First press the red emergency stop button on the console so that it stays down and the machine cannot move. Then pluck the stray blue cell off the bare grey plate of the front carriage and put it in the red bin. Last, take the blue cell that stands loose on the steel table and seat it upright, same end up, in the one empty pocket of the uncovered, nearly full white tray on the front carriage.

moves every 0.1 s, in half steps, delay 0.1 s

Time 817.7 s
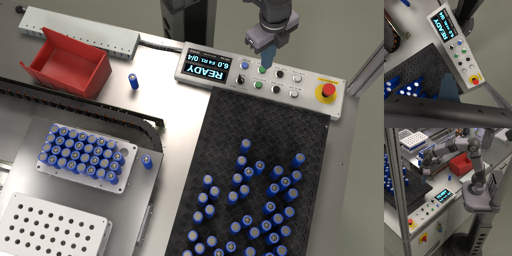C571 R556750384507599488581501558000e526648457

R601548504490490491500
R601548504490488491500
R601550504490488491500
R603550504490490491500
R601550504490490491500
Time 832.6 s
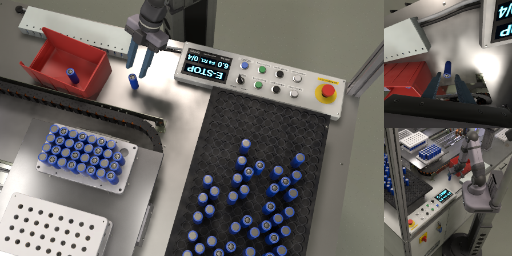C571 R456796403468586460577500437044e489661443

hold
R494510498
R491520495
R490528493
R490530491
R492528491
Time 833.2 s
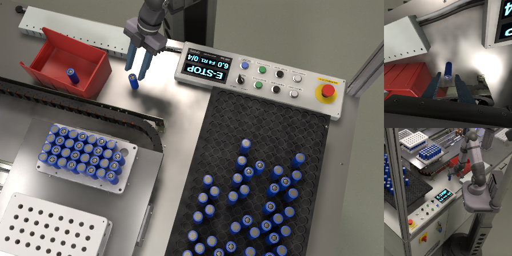C571 R454800402468586460577500437044e486664441

R495522494
R499512498
hold
hold
R499500502500500500460
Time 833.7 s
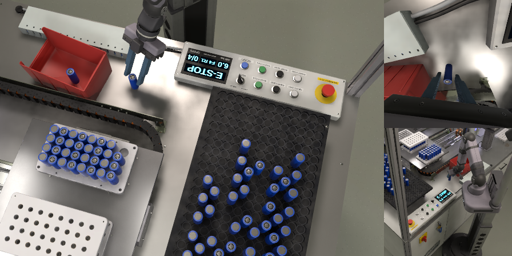C571 R453804401468586460577500437044e483668437

R500500500500500500460
R500500500500500500474
hold
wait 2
R501488498500504500500
R499472496500506500500
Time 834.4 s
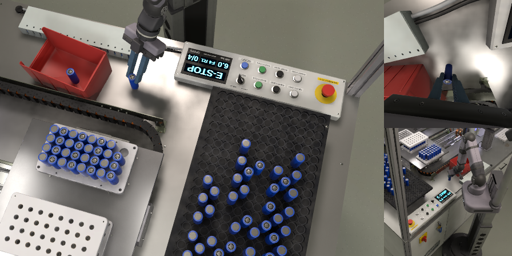C571 R453804401468586460577500437025e483668437

R498454491499510502500
R499442489500514500500
R501438490502516501500
R499440489502514501500
R500442487500514500500
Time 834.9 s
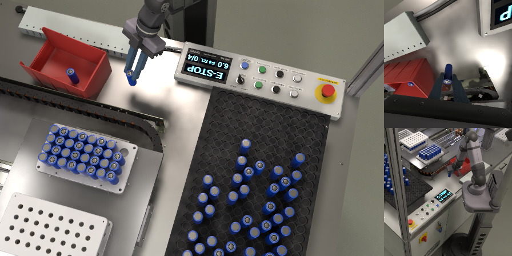C571 R453792399463586464570500429025e493659444

R500448485499512502500
R502456486499510502500
R501460484500510500500
R501462484500510500500
R503462482500510500500
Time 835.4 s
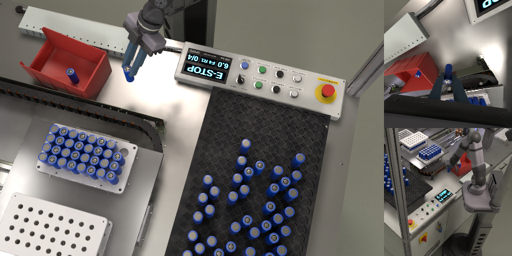C571 R453778395459586468562500422025e502652451

R504460472499510502500
R507458456499512502500
R510458447499512502500
R515464429498510501500
R517474411497508503500
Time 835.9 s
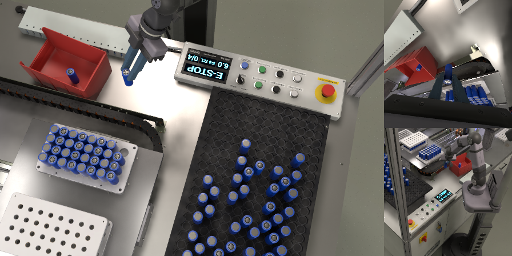C571 R455767385455585472554501416025e507651452

R518486399496504505500
R519496397496502505500
R519498397496502505500
R516498398496502505500
R511502401496500505500
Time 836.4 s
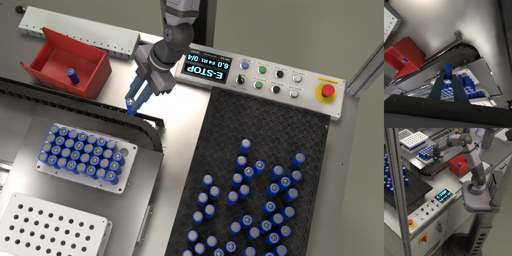C571 R460764359451583473550501413025e509659437

R505506407494500505500
R489510426
R474514446497500503500
R470514468
R476510482
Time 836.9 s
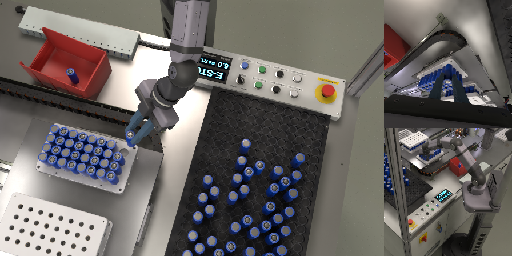C571 R459766337448580471549501413025e508672422

hold
R498500499
hold
hold
hold
R489514495
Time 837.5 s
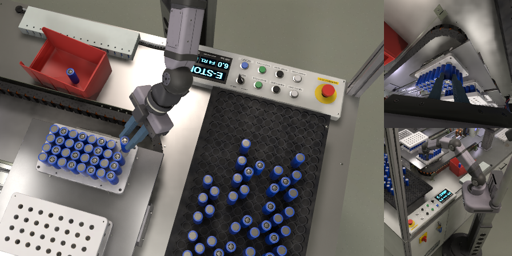C571 R456767334447580471549500413025e507675421

R482526490
R483526493
R491516495
R498508499
R502504501
